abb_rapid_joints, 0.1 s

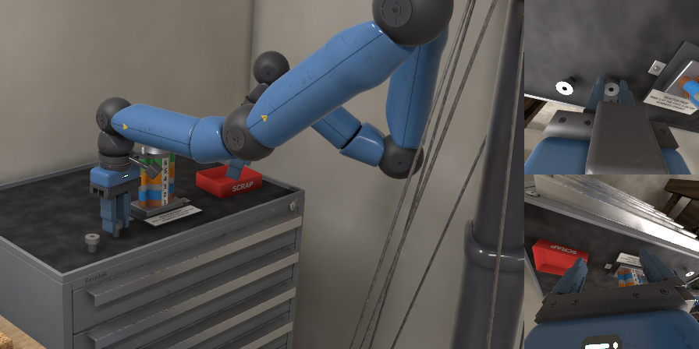R joints -3 -6 131 0 -111 3, 415 -200 115, 24 1 -97, 0 100 1, 94. L joints -22 41 48 0 -89 0, 619 -5 29, 0 0 -100, -38 -92 0, 27. Torso joints 839. Base. Camera 46 1407 705, 18 -92 -35, -97 -22 6
T_ROB_R: MoveAbsJ [-2.6,-5.8,131.1,0.2,-111.3,2.7], vmax, fine, tool0;
T_ROB_R: g_MoveTo 94.0;
T_ROB_L: MoveAbsJ [-22.3,40.9,48.5,-0.1,-89.4,-0.1], vmax, fine, tool0;
T_ROB_L: g_MoveTo 26.8;
Set_torso [839.3];
Set_base [0.0,0.0,0.0];

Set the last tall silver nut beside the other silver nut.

T_ROB_R: MoveAbsJ [-2.6,-6.0,133.4,0.3,-111.2,2.7], vmax, fine, tool0;
T_ROB_L: MoveAbsJ [-22.8,40.9,53.0,-0.1,-94.0,-2.1], vmax, fine, tool0;
T_ROB_L: g_MoveTo 63.4;
Set_base [-0.2,-0.1,0.0];
